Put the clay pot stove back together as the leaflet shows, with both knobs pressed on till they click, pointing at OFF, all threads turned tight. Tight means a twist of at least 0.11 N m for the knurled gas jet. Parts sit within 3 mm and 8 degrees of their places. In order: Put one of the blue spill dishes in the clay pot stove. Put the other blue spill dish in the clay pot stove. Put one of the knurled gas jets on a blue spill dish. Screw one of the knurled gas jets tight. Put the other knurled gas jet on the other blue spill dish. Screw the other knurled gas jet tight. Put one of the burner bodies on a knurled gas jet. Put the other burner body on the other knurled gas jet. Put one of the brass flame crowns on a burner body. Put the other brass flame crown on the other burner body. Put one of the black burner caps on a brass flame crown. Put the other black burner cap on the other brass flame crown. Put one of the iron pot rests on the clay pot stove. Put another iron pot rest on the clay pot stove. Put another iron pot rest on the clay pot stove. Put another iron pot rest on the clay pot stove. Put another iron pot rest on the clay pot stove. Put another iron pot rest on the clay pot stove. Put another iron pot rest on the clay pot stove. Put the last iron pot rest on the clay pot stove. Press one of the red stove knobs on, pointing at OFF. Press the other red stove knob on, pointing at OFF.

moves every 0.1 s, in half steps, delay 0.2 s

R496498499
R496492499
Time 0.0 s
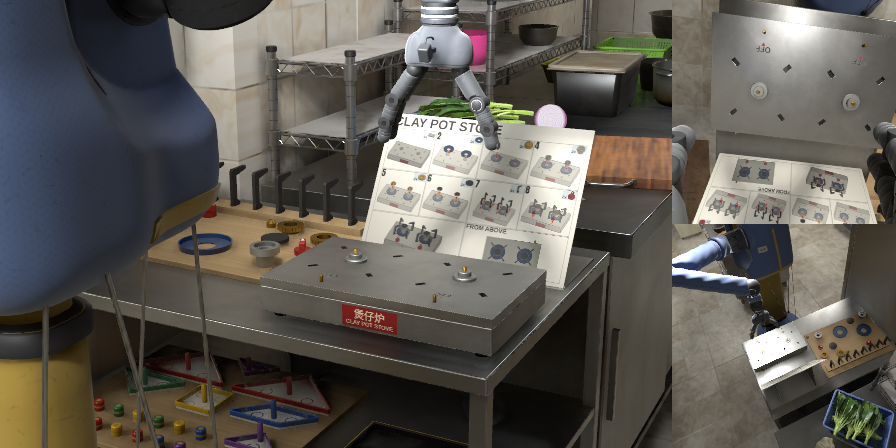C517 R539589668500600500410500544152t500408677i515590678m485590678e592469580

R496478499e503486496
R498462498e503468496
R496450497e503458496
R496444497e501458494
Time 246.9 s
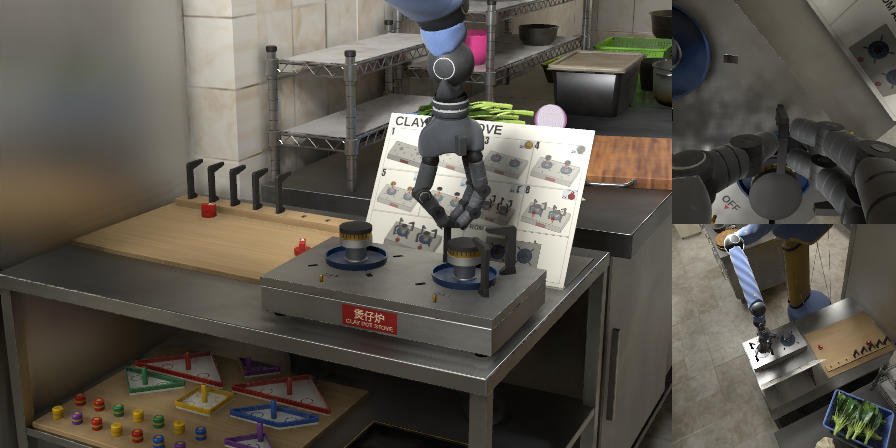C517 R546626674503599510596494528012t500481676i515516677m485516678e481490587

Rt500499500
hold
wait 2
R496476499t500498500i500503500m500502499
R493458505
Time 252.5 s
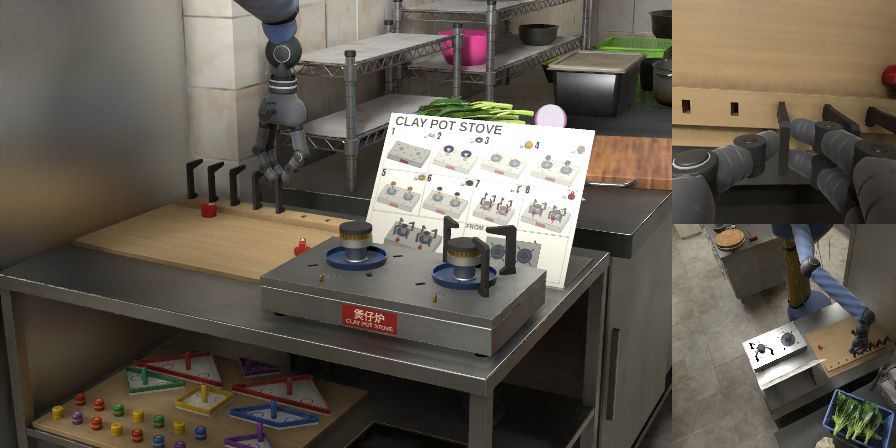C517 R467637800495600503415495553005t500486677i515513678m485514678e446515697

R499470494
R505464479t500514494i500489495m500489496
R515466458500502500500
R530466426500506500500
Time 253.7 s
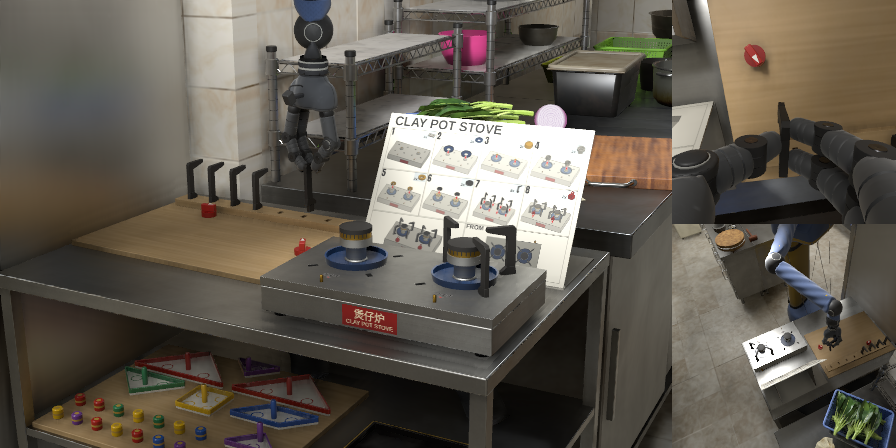C517 R487620755497600503427495568003t500487676i515512678m485513677e475504648

R551466382500520500500
R549466384498520500500
R549466384498522502500
R551466384500522502500
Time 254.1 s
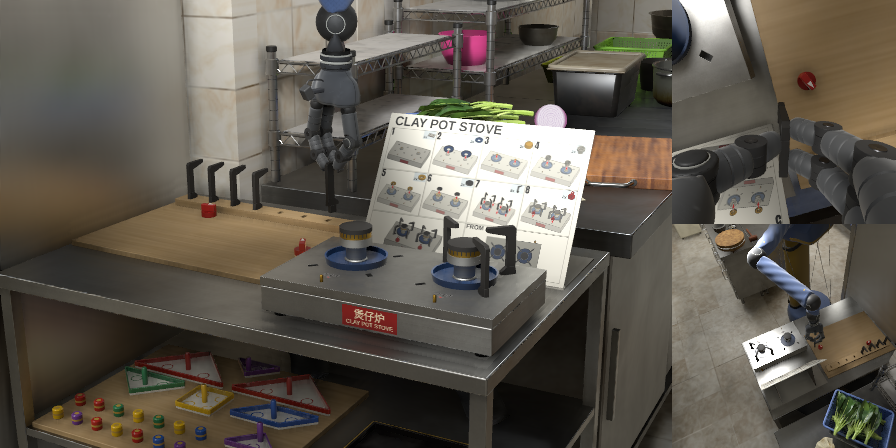C517 R499614729497600504439495579003t500487676i515512678m485513677e481499622

R551466382500520502500
R549466382500520500500e499486407
R549466382500520500500e496490408
R549466384500518502500e494492412
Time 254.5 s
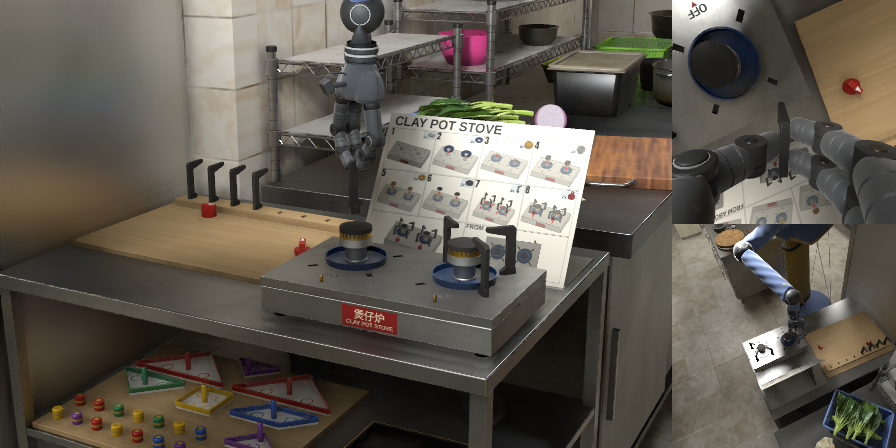C517 R512606701498600505454494588003t500487676i515512678m485513677e482495598

R549466384500518502500e489490415
R549470382500516500500e487492415
R549474382500514500500
R546494388500514500500
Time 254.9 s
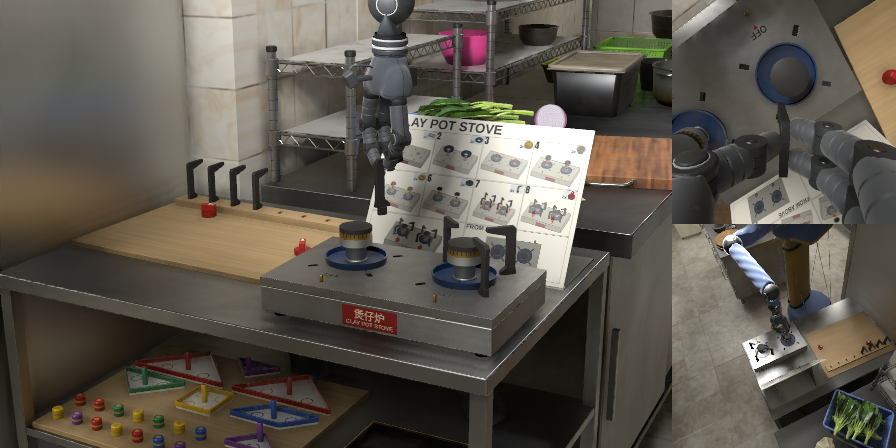C517 R522601679498600506464494593003t500487676i515512678m485513677e480493577

R543520393498512500500
R535548418498508500500e493498468
R523568447500504500500e499506494
R511568471500502500500e502514511
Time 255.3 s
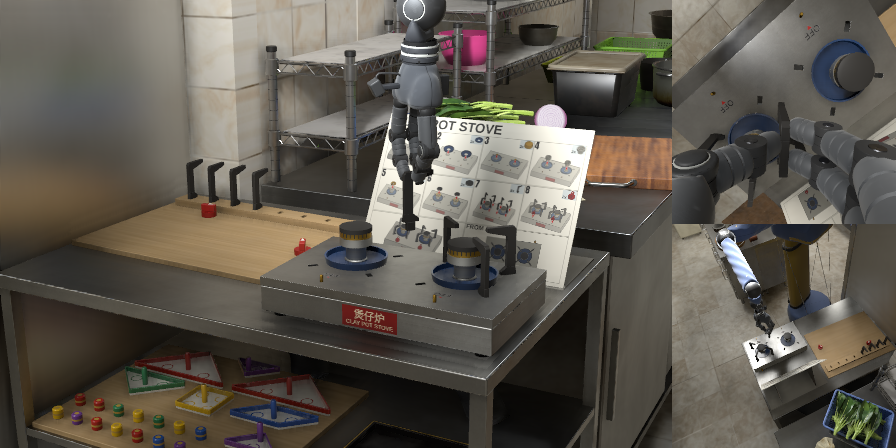C517 R532608656498600506472494596003t500487676i515512678m485513677e476491564

R504556486
R497542493
R496524497
R496510499
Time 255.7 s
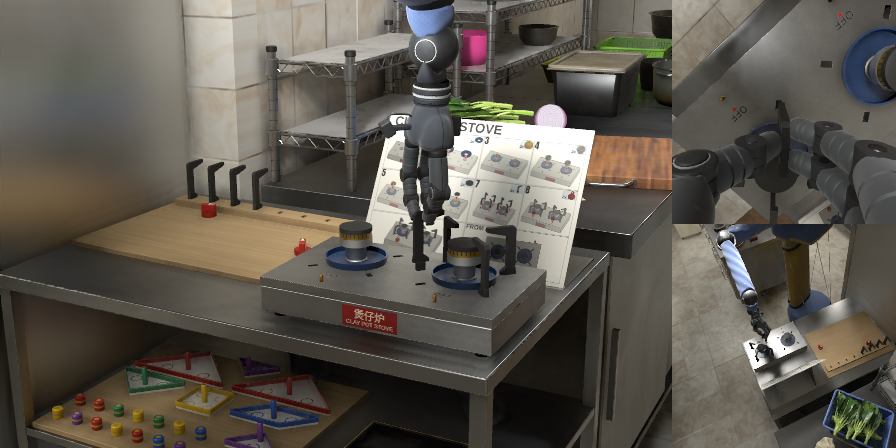C517 R533619653498600506473494596003t500487676i515512678m485513677e477492564

hold
hold
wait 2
R498496502
hold
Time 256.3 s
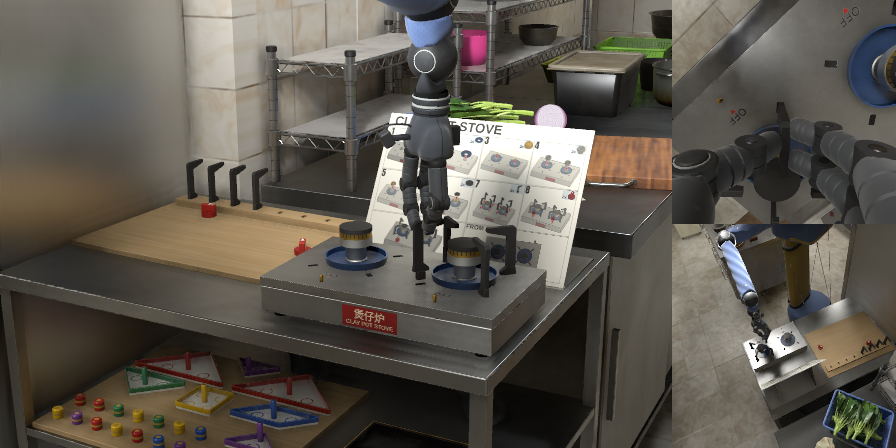C517 R533621653498600506473494596003t500487676i515512678m485513678e477492565

R496498501
hold
hold
hold
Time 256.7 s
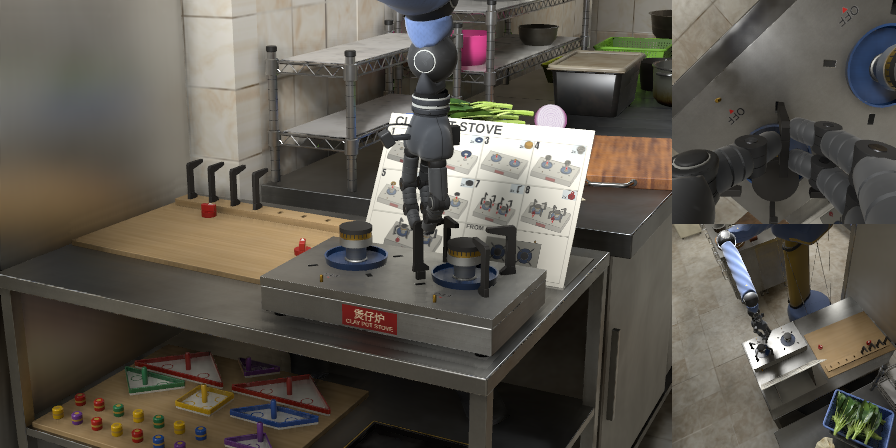C517 R533621654498600506473494596003t500487676i515512678m485513678e477492565

R499496496500502500500
R497496491500506500500
R497498491
R497504495502502500500
R496506497
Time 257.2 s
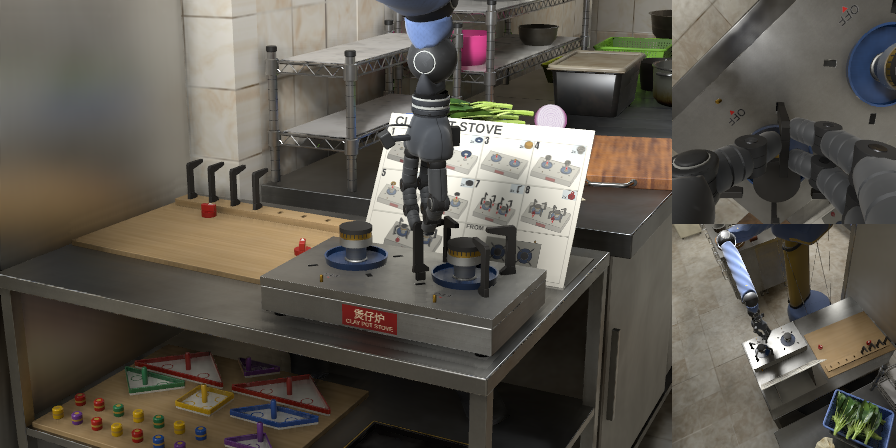C517 R533621653498600506476494597003t500487676i515512678m485513678e477492565

R496508497
R498508500
R498506500
R498506500
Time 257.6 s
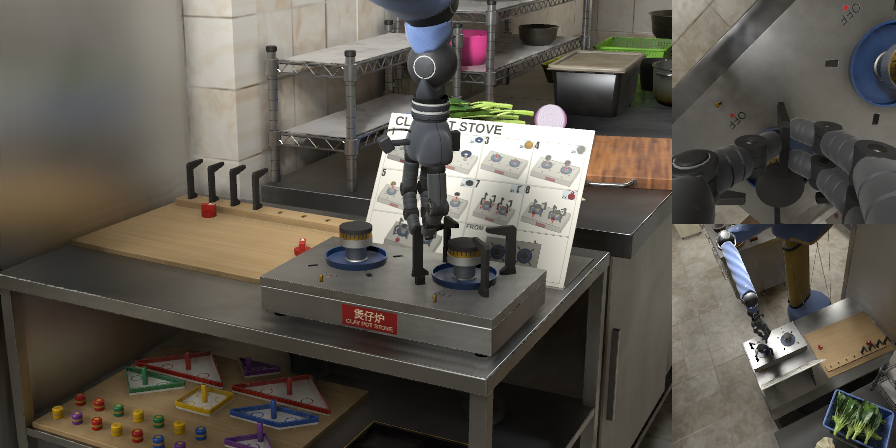C517 R533624653498600507476493597003t500487676i515512678m485513678e477493565

R496506499
R496506499
R498508498
R498506498
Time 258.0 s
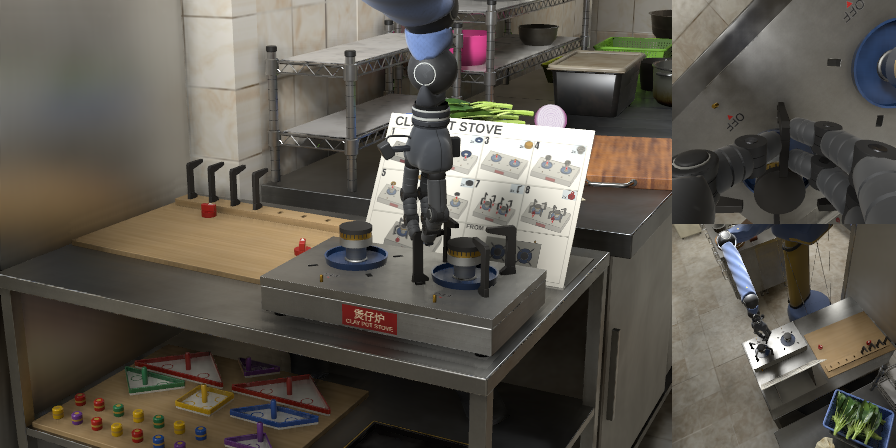C517 R533626653498600507476493597003t500487676i515512678m485513677e477493566

R498494498
hold
hold
hold
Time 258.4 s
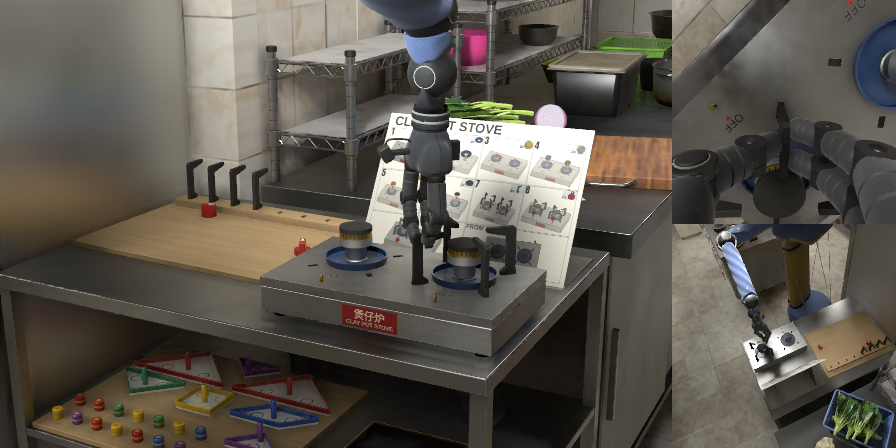C517 R533626653498600507476493597002t500488676i515512678m485513678e477493566

R496496497
hold
Rt500511495i500491496m500491496
Rt500504499i500496499m500496499
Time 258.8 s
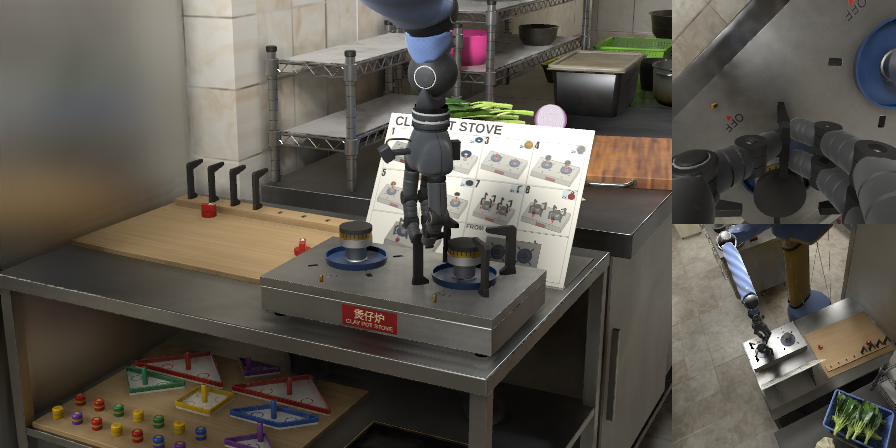C517 R533627653498600507476493597003t500487676i515513678m485513678e477493566

R496498499t500499500i500501500m500501500
Rt500498500i500502500m500502500
Rt500497500i500503500m500503500
Rt500496500i500504500m500504500
Rt500494500i500505500m500505500
hold
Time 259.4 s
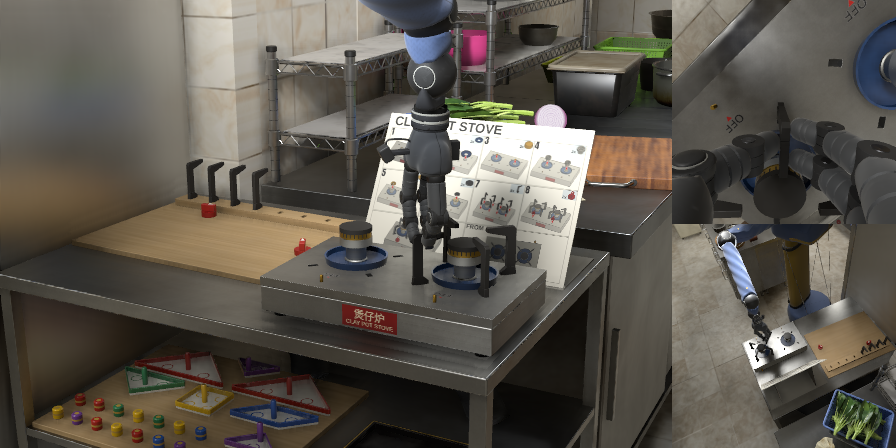C517 R533627653498600507476493597008t500484676i515515678m485515678e477493566

R498496498
hold
Ri500501500
hold
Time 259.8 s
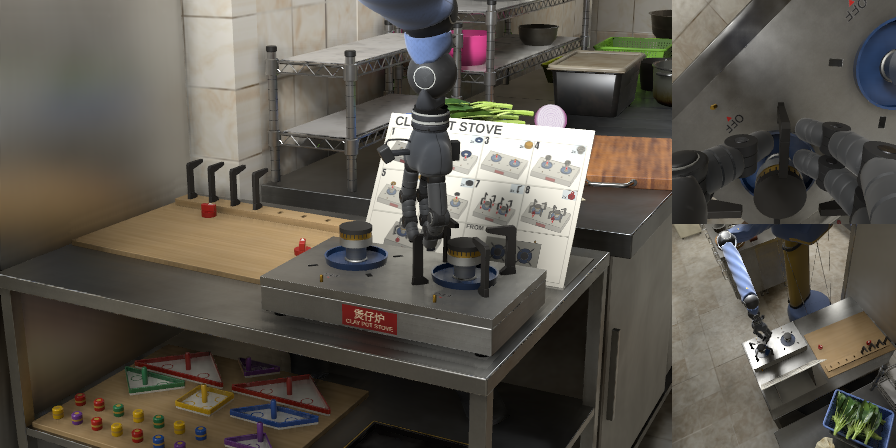C517 R533627653498600507476493597018t500479676i515520678m485520678e477493566

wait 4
R496496497
hold
hold
hold
R498478500
R495458503t500497500i500502500m500502500
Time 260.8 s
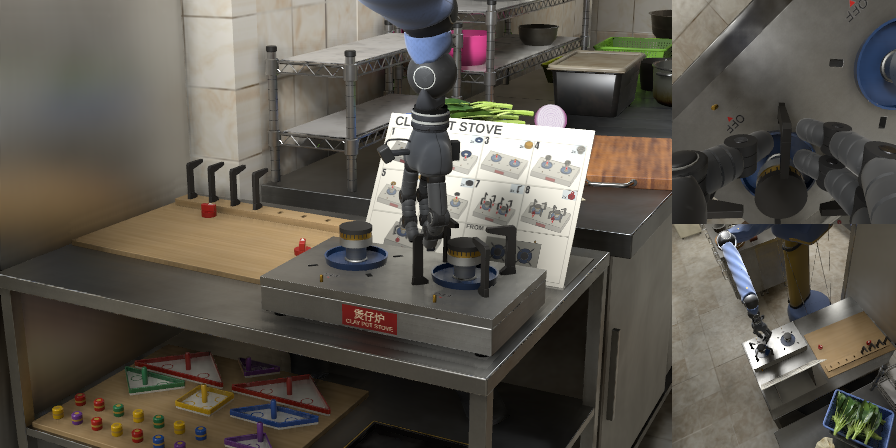C517 R533626653498600507476493597018t500479676i515520678m485520678e477493566

R484456522
R470466548498496500500
R457480580498492500500
R447494603500490498500e517516570
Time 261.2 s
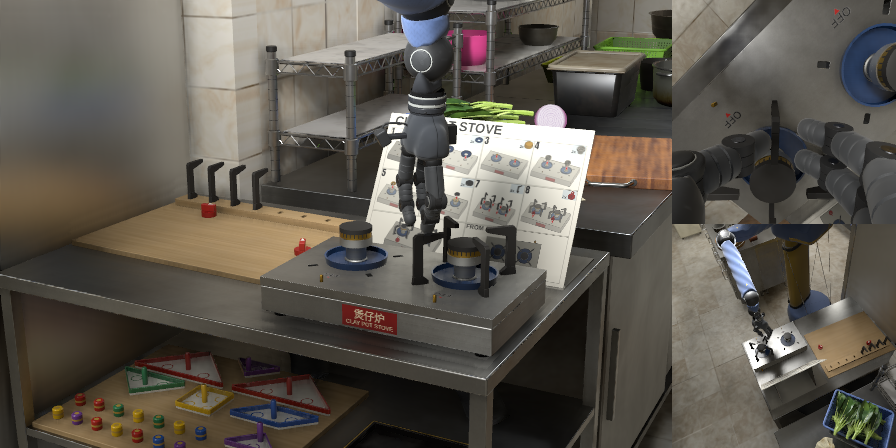C517 R529618660498600506474493596023t500476676i515522678m485522678e477492566

R442500612500488498500e518518578
R442502612500486500500e516518590
R440502612500484500500
R440502612500484500500
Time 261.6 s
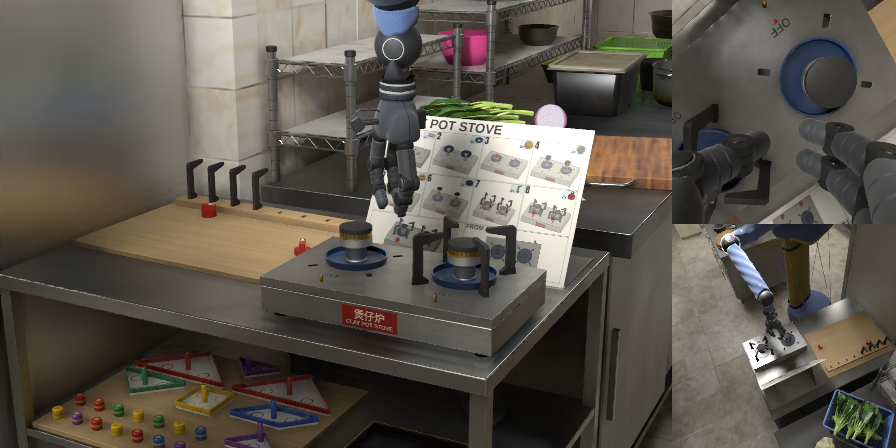C517 R517619684498600506465494593023t500476676i515522678m485522678e481495581

R440502610500482500500
R440502610500482500500
R440502610500482500500
R440504610500482500500
